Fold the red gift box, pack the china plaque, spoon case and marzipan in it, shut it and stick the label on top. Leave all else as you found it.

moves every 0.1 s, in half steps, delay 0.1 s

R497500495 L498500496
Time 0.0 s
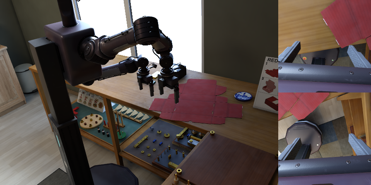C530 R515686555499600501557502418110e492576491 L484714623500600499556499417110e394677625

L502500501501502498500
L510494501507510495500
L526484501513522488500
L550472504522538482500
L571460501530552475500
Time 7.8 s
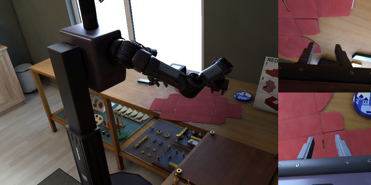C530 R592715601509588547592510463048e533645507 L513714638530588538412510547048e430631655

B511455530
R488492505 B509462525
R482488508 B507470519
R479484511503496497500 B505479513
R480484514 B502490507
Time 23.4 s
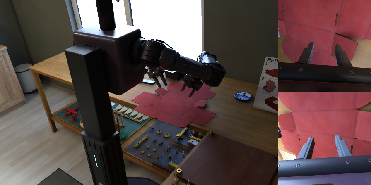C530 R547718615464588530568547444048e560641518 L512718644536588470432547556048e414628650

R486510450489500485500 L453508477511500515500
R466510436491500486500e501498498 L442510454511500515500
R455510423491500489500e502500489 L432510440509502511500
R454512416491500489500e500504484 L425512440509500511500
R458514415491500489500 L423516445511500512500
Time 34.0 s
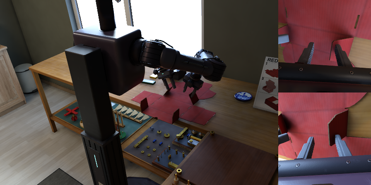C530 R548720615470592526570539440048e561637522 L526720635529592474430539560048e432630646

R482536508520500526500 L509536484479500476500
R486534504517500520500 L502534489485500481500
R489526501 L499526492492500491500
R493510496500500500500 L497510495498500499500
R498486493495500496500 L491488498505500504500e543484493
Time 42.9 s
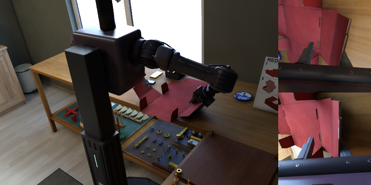C530 R551719581454579540559561448048e562630483 L485719640546579460441561552048e385626647

R468466525494500495500 L529466470503502505500e555496516
R462468531494500495500 L535470467506502508500
R457474534494500492500 L540476461508500509500
R453484538492500488500 L542484455509500511500
R450492539488500484500 L544492453512500513500
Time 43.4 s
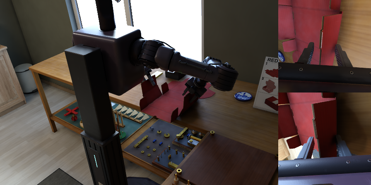C530 R542710589459584536563555445048e563631488 L495710632541584464437555555048e392625649

R452502540485500484500 L544502456515500516500
R452512540485500484500 L543512458515500516500
R461516529488500487500e494518601 L536516465512500513500
R473514519e494510570 L521514476
R497500497503500503500 L497500497497500497500
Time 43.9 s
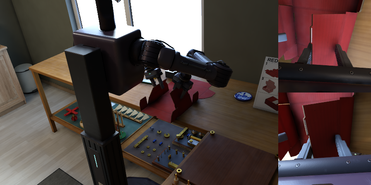C530 R530710600472593525570538439049e564636507 L507710621528592475431538561049e413627650

R525482471511500512500 L467482522489500488500
R544474453517500517500 L449472540485500481500
R552474447518500519500 L441474546483500480500
R557478444518500519500 L437480551483500480500
R564484442517500520500 L433486555483500483500
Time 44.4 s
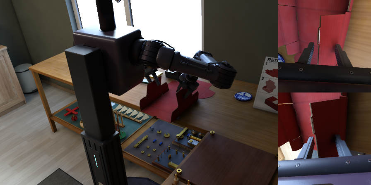C530 R537706593462586533565550443048e564631493 L499706628538586467435551557048e397625650

R566490441512500516500 L431488557486500485500e463484494
R564490439509500511500 L433490558491500489500
R548492452506502505500 L448492544495500493500
R521498476 L471498517497500497500
hold
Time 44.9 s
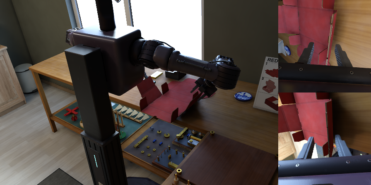C530 R554702578452577543558564449048e562623476 L482702643548577458443564551048e378619646

R497504497500500500500
hold
hold
hold
R498500496
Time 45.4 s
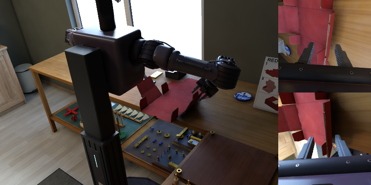C530 R555702578452577543558564449048e562623476 L482702644548576457443564551048e378619646

R498500496
R498502496 L495502496
hold
hold
hold
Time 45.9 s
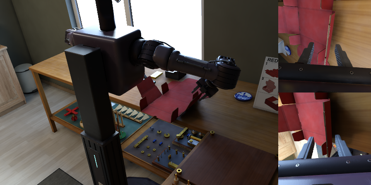C530 R555702578452577543558564449048e562622476 L482702643548577458443564551048e378619645

R505488488500500500540 L486484507
R513476482501498498500 L472468510500498497500
R520470483504490490500 L454466483502480486500
R522470490504480480500 L438474446503464476500
R519478509505468470500 L440494417503460473500
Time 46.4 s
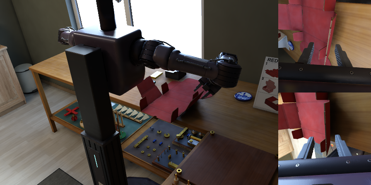C530 R559697576453578541563562454048e562620474 L475696641557573463442568545048e368615641

R516492527506456463500e528524592 L456516402501464472500
R515506543506452463500e531524610 L475536398498470472500
R513512554503450463500e527520620 L491550401495472472500
R505516558502448464500e524508627 L500560404494474471500
R498518557501448466500e518496631 L505564406494476471500
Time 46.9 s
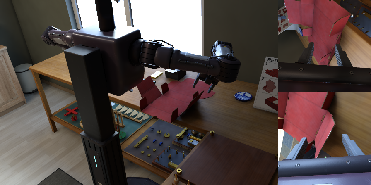C530 R563696586467590528593537491087e566621489 L467703615582555485450582527048e353609628

R494522556499446467500e511486635 L516568410494478471500
R488526556497446470500e502480640 L527572412492478469500
R486530555494446471500e489488645 L540572421491478468500
R485534553493444472500e477494645 L551570427491480468500
R482538548491442476500e465492645 L564568431491482465500
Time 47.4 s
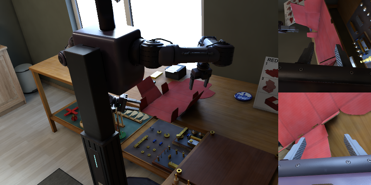C530 R561703603484598512591510540088e569617515 L474722592596529500471595512048e368643628

R486538541489446479500e455488636 L570562439489482464500
R490534526489454482500e452496615 L567546455489486467500
R494526513491464486500e455506591 L558532471491490474500
R496516502495480493500 L535518488495494485500
L510508495
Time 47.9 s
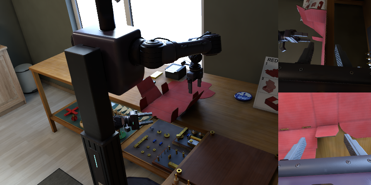C530 R559712612498600499566502575088e562613539 L491734580599500511500600500048e387673602

hold
hold
hold
hold
L501502498
R497502495 L500504500
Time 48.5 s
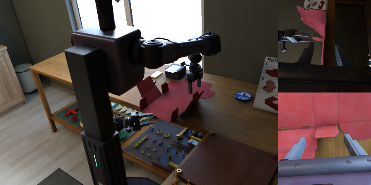C530 R559712612498600499565502576088e562614540 L492734580599500512500600500048e388674600

hold
L498502499
hold
hold
R498520496497500500500 L518502500
R500538497 L540502503
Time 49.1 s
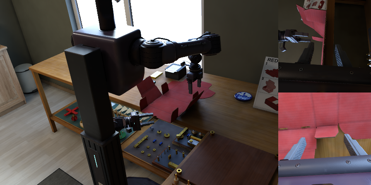C530 R559712612498600499566502575088e562614540 L492734580599500512500600500048e389674600

R497546497 L546500506
R495544493 L538502502
R494536492 L528502501
R494526492 L518500500
R495514493 L508502499
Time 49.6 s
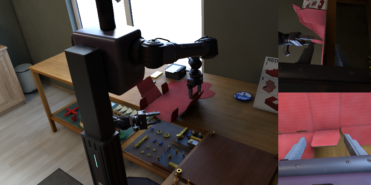C530 R559723612498600498566503575088e559619543 L503734582599500512500600500048e394676599

hold
hold
hold
L497500497500500500460
L497500497500500500460
L498502499500500500460
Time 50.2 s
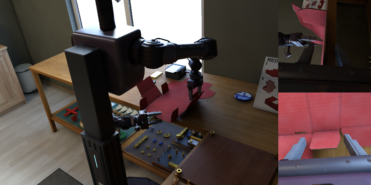C530 R559724613498600498566503575088e558620544 L504734582599500512500600500048e395676599

hold
hold
L498502499500500500460
hold
hold
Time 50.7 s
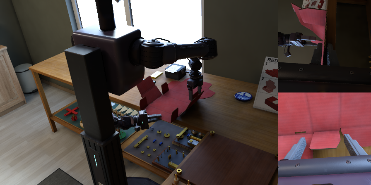C530 R559724613498600498566503575088e558620544 L504734582599500512500600500011e395676599

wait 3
L497502497
hold
hold
L498500499493500505500
L498494499485500514500
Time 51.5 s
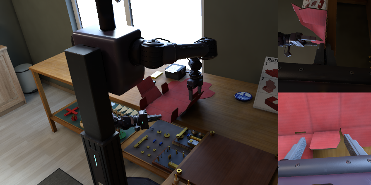C530 R559724613498600498566503575088e558620544 L504734582599501512500600499003e395676599

L500486500473500524500e488474564
L503480503464500532500
L506476505454502540500
L508474507448502544500
L509472508444502549500
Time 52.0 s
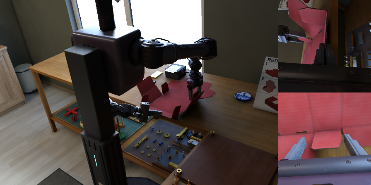C530 R559724613498600498566503575088e558620544 L505730583596527508476593473003e388669613

L512474511442502548500
L515480513444502549500
L518484516445500547500e549458565
L517488520446500546500
L516492522449500546500
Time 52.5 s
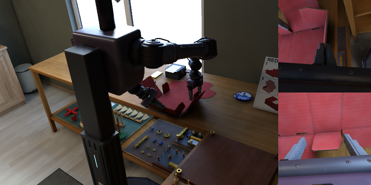C530 R559724613498600498566502575088e558620544 L509722587572567481441544433003e389656630

R489502488 L515496519453500541500
R483500480500500500500 L511502515461500535500
R476498476 L508508509473500524500
R476496476 L503516503
R477494477 L500520500497498503500
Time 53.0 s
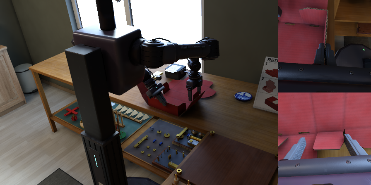C530 R558724611499600499567501575089e560620541 L513721592550574456433501426003e403653636

R477492477 L498522499
R480492474
R481490473
R477490469
R474490466
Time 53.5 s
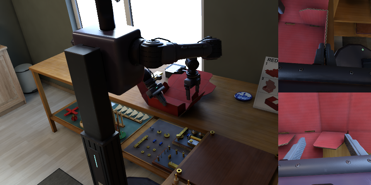C530 R555719608500600500566500575090e562618537 L512721592550574455432500426003e404653636

R471492464
R469494459
R466500457
R465506458e494504513
R465512458
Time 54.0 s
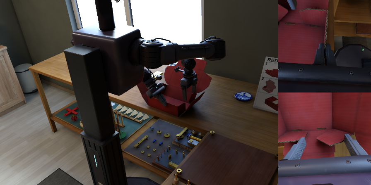C530 R548715600501600501566499575089e565617531 L512721592550574455432500426003e404653636

R466516460
R469522462 L500520500
R472526465 L500516500
R475528468 L500510500
R481528473 L500504500
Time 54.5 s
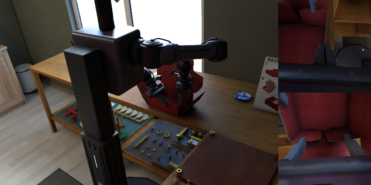C530 R541716592500600500566499575088e566617527 L512721592550574455433500426003e404653636

R486526480 L500500500
R486526480
L502500501
hold
hold
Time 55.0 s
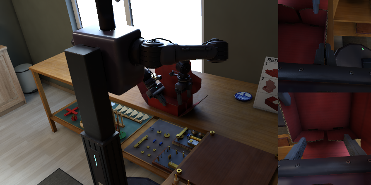C530 R540717592500600500566500575087e566617527 L512721591549574455433500426003e403653636

hold
L503500503500496500540
L503500503500496500540
L503500503499496502540
L503500503499496502540
L502502501500498500540
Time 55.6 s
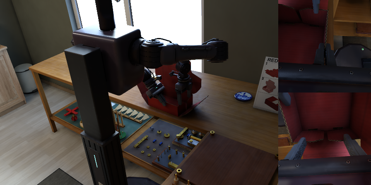C530 R540716592500600500566500575087e566617527 L512721591549575455433500426006e404653636

R490526484 L500504497500498500527
hold
hold
L498502499
L490490505
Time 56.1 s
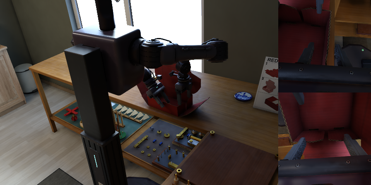C530 R540716591499600499566501575088e566617527 L513721592550575456434500425048e403653636

L480474514
L469452532492488506500
L459436549481470518500
L449436564473460524500
L443444577471456527500
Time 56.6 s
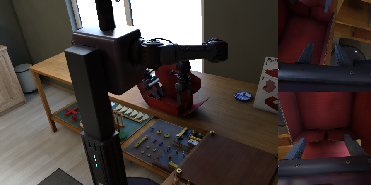C530 R540716591499600499566501575088e566618527 L505709601550575456447487416048e396647639

L439454585471456527500e469456518
L438460589472458526500
L438466592472458526500
L436472593472458526500
L435486592472456526500
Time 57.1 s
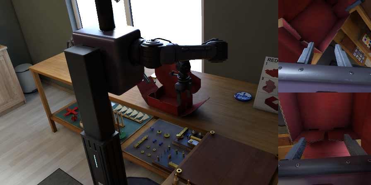C530 R540716591499600499566501575088e566618527 L488696626549575456491454411048e379634641

L435500592473454527500
L438522592472454529500
L442542587469452529500
L457552566471452527500
L477554538476458524500
